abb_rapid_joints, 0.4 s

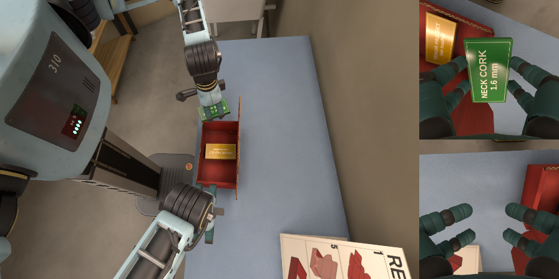R joints 108 53 -125 124 87 -67 -21, 382 -194 131, 0 0 -100, 2 100 0, 34, tips 19 -25 109, 19 25 110, -19 25 110, -19 -25 109. L joints 78 45 -91 121 77 -87 6, 381 126 141, 1 2 -100, -33 94 1, 49, tips 19 32 130, 19 -34 131, -19 -33 131, -19 33 131. Torso joints 793. Base. Camera 458 -211 682, -13 39 -91, 99 6 -12
T_ROB_R: MoveAbsJ [108.2,53.3,-125.5,124.2,87.1,-66.9,-20.6], vmax, fine, tool0;
T_ROB_R: g_MoveTo 33.9;
T_ROB_R: Set_thumb [18.6,-25.1,109.3];
T_ROB_R: Set_index [18.6,25.0,110.1];
T_ROB_R: Set_middle [-18.6,24.8,109.9];
T_ROB_R: Set_ring [-18.6,-25.0,109.3];
T_ROB_L: MoveAbsJ [78.1,45.1,-90.7,121.0,77.4,-87.3,5.7], vmax, fine, tool0;
T_ROB_L: g_MoveTo 49.3;
T_ROB_L: Set_thumb [18.5,31.9,130.5];
T_ROB_L: Set_index [18.6,-33.6,130.9];
T_ROB_L: Set_middle [-18.6,-32.9,130.7];
T_ROB_L: Set_ring [-18.6,32.7,130.8];
Set_torso [792.9];
Set_base [0.0,0.0,0.0];

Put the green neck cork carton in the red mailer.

T_ROB_R: MoveAbsJ [108.2,53.4,-125.4,124.3,87.0,-66.9,-20.5], vmax, fine, tool0;
T_ROB_R: g_MoveTo 34.4;
T_ROB_R: Set_thumb [18.5,-25.2,109.4];
T_ROB_R: Set_index [18.6,24.9,110.2];
T_ROB_R: Set_middle [-18.6,25.2,110.4];
T_ROB_R: Set_ring [-18.6,-25.0,109.4];
T_ROB_L: MoveAbsJ [77.1,23.1,-93.9,104.7,75.8,-84.8,-9.0], vmax, fine, tool0;
T_ROB_L: g_MoveTo 34.4;
T_ROB_L: Set_thumb [18.5,24.3,129.1];
T_ROB_L: Set_index [18.6,-20.9,128.5];
T_ROB_L: Set_middle [-18.6,-19.6,128.3];
T_ROB_L: Set_ring [-18.6,19.7,128.4];
Set_base [0.1,0.0,0.0];
